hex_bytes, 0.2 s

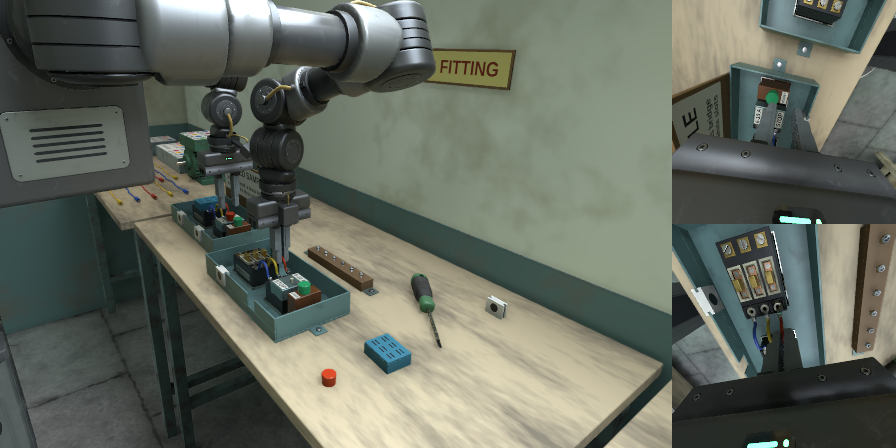R -100 376 787, 1 100 0, 81 0 59, 4. L -241 335 983, 1 100 0, -81 1 -59, 22. Camera 1272, 1 36 93, 100 -2 0

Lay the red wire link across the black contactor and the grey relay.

7FE7FE81A800800800FFF800800800800800800CCE
